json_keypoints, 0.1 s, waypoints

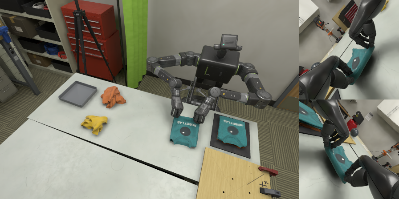R 618 -188 78, 26 1 -97, 84 50 23, 0, tips 16 37 126, 20 51 126, 9 52 127, -12 47 121, -28 49 109. L 613 -54 77, 26 1 -97, -87 43 -23, 3, tips 15 -36 125, 20 -55 126, 5 -54 127, -13 -47 122, -28 -49 109. Base. Camera 1385 -140 1026, -65 -21 -73, -34 94 2
{"right": {"points": [586.7, -189.6, 194.2, 609.4, -193.3, 76.0, 626.1, -183.4, 80.5], "thumb": [16.4, 36.9, 125.9], "index": [20.2, 51.5, 125.9], "middle": [8.7, 51.5, 126.9], "ring": [-12.2, 47.5, 121.2], "little": [-27.6, 48.9, 109.2]}, "left": {"points": [582.3, -55.7, 193.2, 603.2, -49.3, 74.6, 623.3, -59.3, 79.9], "thumb": [15.3, -36.3, 125.1], "index": [20.5, -54.5, 126.1], "middle": [5.3, -54.2, 126.8], "ring": [-12.9, -47.3, 122.0], "little": [-27.6, -48.9, 109.3]}, "base": [0.0, 0.0, 0.000]}

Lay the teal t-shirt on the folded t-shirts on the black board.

{"right": {"points": [591.7, -189.9, 213.0, 614.2, -193.8, 94.8, 631.3, -183.5, 99.5], "thumb": [18.9, 73.9, 108.9], "index": [19.3, 31.3, 116.9], "middle": [5.2, 38.8, 120.1], "ring": [-12.2, 47.7, 121.6], "little": [-27.5, 48.7, 109.1]}, "left": {"points": [587.0, -55.9, 211.7, 608.7, -49.9, 93.4, 626.2, -58.5, 97.9], "thumb": [19.3, -70.8, 108.3], "index": [19.7, -35.5, 117.6], "middle": [4.8, -42.5, 121.2], "ring": [-12.8, -48.1, 121.5], "little": [-27.5, -49.9, 109.2]}, "base": [-0.5, -0.2, 0.000]}
